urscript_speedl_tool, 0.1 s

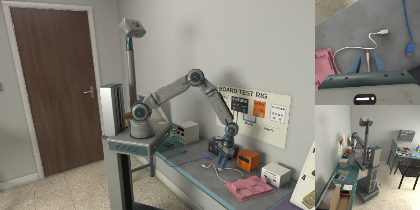R 342 660 1082, -25 97 -3, -15 -1 99, 40. Base. Camera 701, -1 26 97, 100 4 0

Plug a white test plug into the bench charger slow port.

speedl(in_tool([0.000, 0.024, 0.009, 0.35, 0.04, 0.09]), a=5)
rq_move(216)
set_base([0.000, 0.000, 0.00])
